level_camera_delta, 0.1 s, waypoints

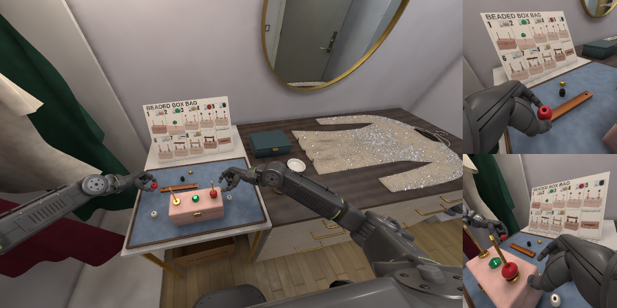R -31 497 331, -69 64 -33, -43 0 90, 18, tips 13 18 104, 13 61 105, 6 36 62, -8 34 55, -18 33 50. L -324 547 363, 56 83 0, 0 0 -100, 13, tips 13 -20 104, 13 -54 105, 6 -38 53, -8 -35 47, -18 -35 43. Base. Camera 1464, 0 71 71, 100 0 0

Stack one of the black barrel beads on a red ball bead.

R540564569500501500502t500498500i500502500m500500500r500500500l500501500 L556413455500491499487t501488497i502511497m500501502r500501501l500501500 B500500500
